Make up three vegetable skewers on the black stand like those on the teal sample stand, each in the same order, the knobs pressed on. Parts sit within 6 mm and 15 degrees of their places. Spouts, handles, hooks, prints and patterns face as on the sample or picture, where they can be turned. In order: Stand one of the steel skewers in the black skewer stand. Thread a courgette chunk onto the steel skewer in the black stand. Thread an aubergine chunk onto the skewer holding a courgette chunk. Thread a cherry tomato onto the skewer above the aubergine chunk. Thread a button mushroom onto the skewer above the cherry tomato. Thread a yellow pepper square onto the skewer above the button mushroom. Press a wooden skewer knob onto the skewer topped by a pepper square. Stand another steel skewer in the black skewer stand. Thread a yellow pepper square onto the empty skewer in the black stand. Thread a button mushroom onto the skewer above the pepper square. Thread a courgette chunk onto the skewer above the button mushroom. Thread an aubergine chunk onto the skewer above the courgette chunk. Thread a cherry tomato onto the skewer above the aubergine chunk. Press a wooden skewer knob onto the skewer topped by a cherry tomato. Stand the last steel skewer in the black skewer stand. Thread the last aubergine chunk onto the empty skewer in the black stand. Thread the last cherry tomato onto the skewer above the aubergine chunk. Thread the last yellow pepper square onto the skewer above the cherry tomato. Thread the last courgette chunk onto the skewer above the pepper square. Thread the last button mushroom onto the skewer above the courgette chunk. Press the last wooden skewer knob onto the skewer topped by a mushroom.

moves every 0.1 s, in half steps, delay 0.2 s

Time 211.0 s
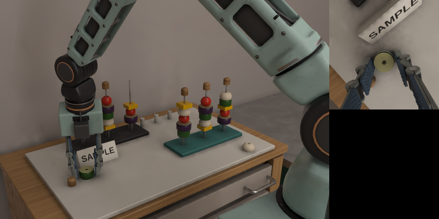C522 R451619449497599517598500521036e504488399

hold
R500500500500500500497
R500500500500500500497
R500500500500500500497
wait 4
R502484501
R502464501
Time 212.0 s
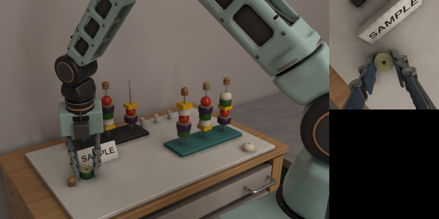C522 R451619449497599517598500521033e504489399

R503438506
R504420514500498500500
R510408528500494500500
R514404542500492500500
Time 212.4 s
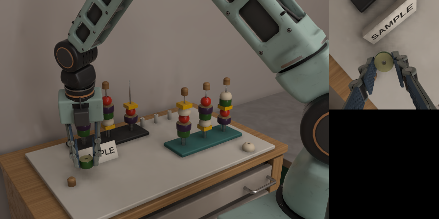C522 R451609450497598517598500521033e507485398

R519412556500490500500
R522418567500488500500
R525428575500486500500
R526436581500486500500
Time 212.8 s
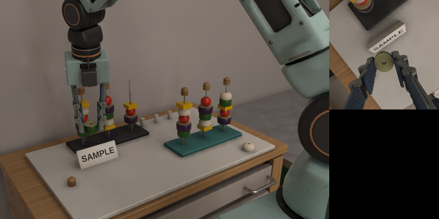C522 R455589460495598517596500528033e516478399

R531444585501484498500
R531450588501484498500
R531454593500484500500
R530456594500482500500
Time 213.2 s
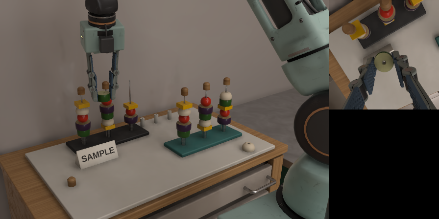C522 R461576478494598516592500539033e522477405

R532458595500482500500
R531462593502484501500
R530470590502484501500
R526480581503484499500
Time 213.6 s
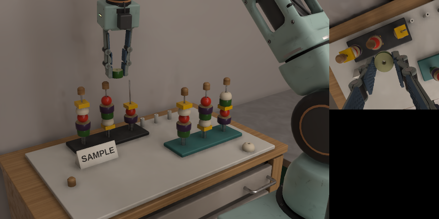C522 R468566498491599514586500550033e524482416

R518496558501490498500
R510508535500494500500
R505508516
hold
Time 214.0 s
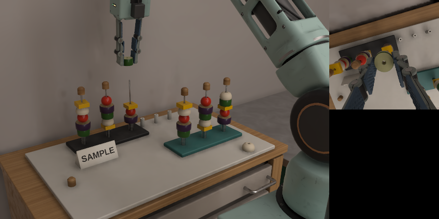C522 R473563513490599513581500558033e525490428

hold
hold
R501512494502500501500
R503526490
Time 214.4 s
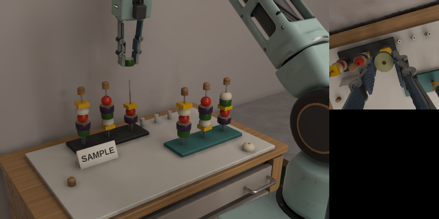C522 R473564514490599514581500559033e525492429

R504532489
R502532492
R500528496
R499522497
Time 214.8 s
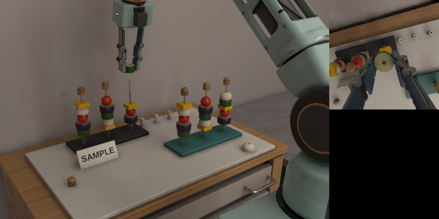C522 R474569512490598514581500559033e526490428

R501520498
R500516500
R500516500
R500516500500500500514
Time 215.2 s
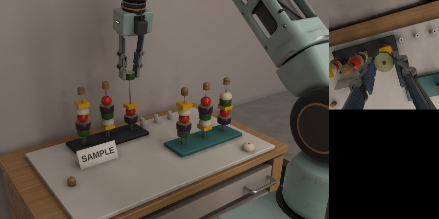C522 R474574512490598514581500559033e526490428

hold
hold
hold
R500496500498500499500
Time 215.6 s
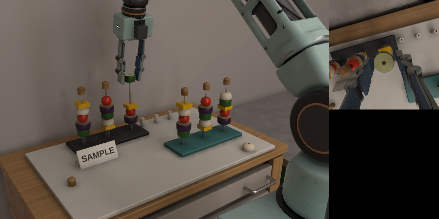C522 R474577512490598514581500559047e526491428

R499486502492500493500
R498474504485500490500
R497468505483500489500
R498470504486500488500
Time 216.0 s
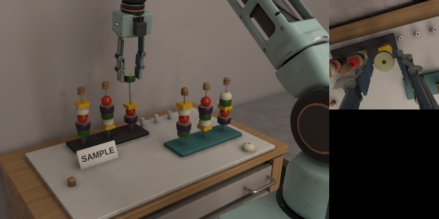C522 R473574512492599510581500559047e525492430

R500482500490500492500
hold
hold
R500500500500500500472
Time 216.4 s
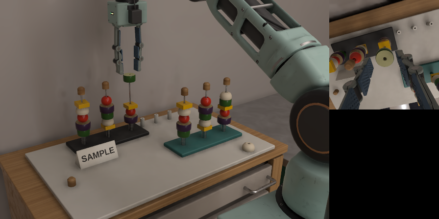C522 R473569513499600502581500559047e520504437

R500500500
hold
hold
hold
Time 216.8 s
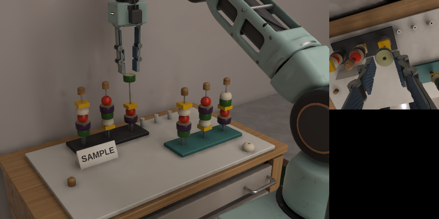C522 R473569513499600501581500559030e520505437

hold
R500502500
R500512500
R500524500
R500538500
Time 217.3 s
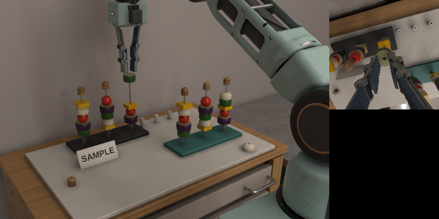C522 R473570513499600502581500559019e520504437

R500548500
R500564500
R499572502
R500572500
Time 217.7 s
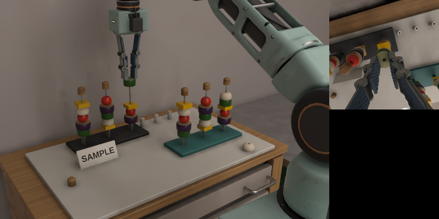C522 R473576513498600502581500559019e520504437

R501570498
R501558498
R500542500
R500528500
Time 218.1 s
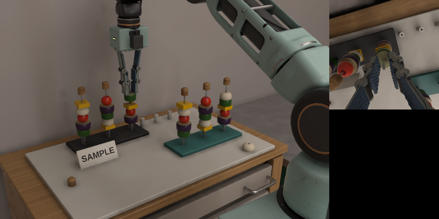C522 R473588513499600502581500559019e520505437

hold
hold
R500500500498500499530
R503480499
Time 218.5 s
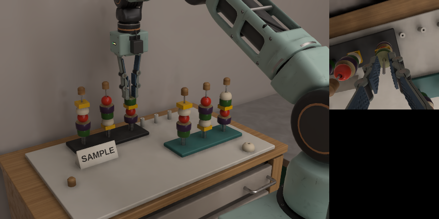C522 R473590513498600502581500559019e520506437

R508446498
R520418493502500501500
R542412486
R562422479502500501500
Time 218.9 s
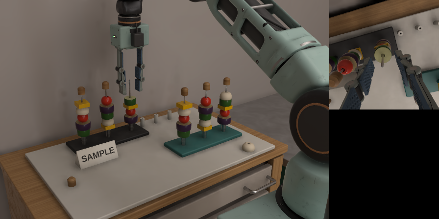C522 R475582512499600502581500559049e520504437

R582448475504500502500
R594472470504500502500
R602490467504500502500e554432443
R602500467504500502500
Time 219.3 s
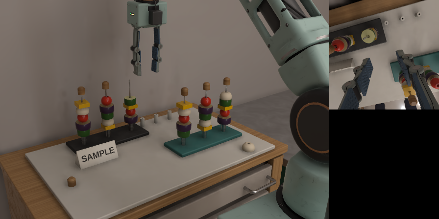C522 R489569508497600504581500559049e529489429

R602504467504500502500
R602504467504500502500
R603506466504500502500
R602510467504500502500
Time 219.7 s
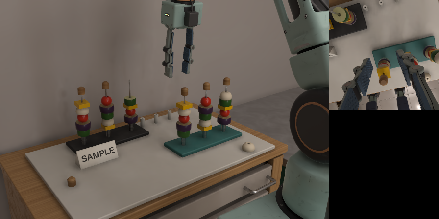C522 R511568500495600508581500559049e542475416

R600518468
R600528468502502501500
R593540471504500502500
R591552472504500502500
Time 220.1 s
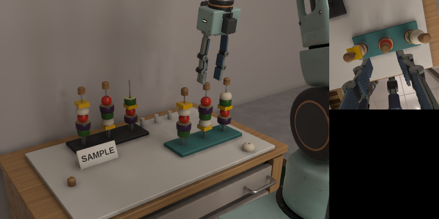C522 R533571493493599511581500559049e552468407

R580566475502500501500
R566578479502500501500
R553590483502500501500
R541596488
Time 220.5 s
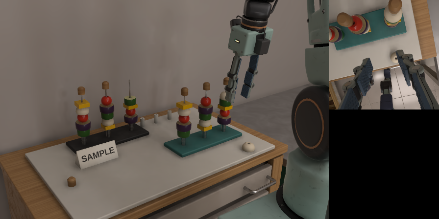C522 R552584487491599513581500559049e558467404

R527596492
R514588496
R505566498
R503542499
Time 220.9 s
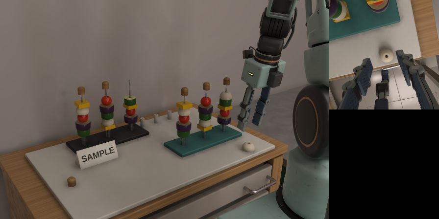C522 R559604485490599514581500559049e561471413

R501518498
R500504500
hold
R500500500
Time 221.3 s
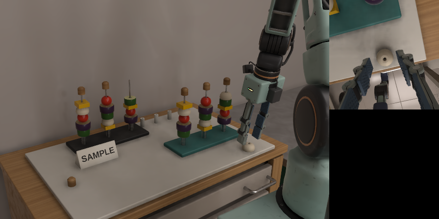C522 R560612485490599514581500559049e562474420

hold
R500504500
R500510500
R500512500
R500512500
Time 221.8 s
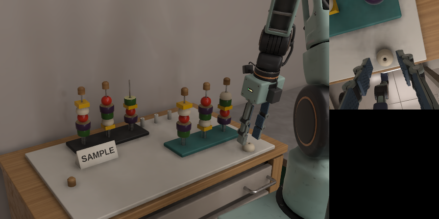C522 R560612485490599514581500559049e562474420

R500510500
R500512500
R500512500
R500512500
